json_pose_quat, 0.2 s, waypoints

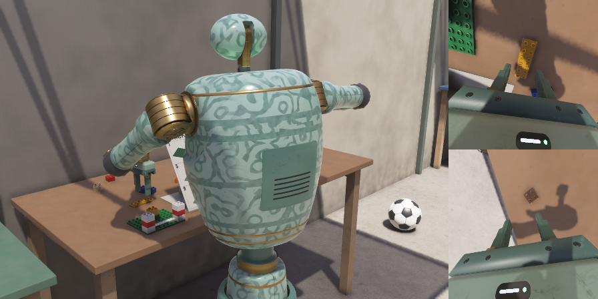R 421 -515 108, -1 0 -100, 97 22 0, 50. L 554 145 52, 0 1 -100, 96 28 0, 51. Base. Camera -1031 734 692, 82 -50 -28, -52 -85 -1
{"right": {"position": [0.421, -0.515, 0.108], "rotation": [0.003, -0.624, -0.782, 0.000], "gripper": 0.050}, "left": {"position": [0.554, 0.145, 0.052], "rotation": [0.003, -0.602, -0.799, -0.002], "gripper": 0.051}, "base": [0.000, 0.000, 0.000]}

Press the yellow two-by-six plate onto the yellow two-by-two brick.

{"right": {"position": [0.421, -0.515, 0.109]}, "left": {"position": [0.555, 0.153, 0.035], "rotation": [0.004, -0.609, -0.793, -0.001]}}
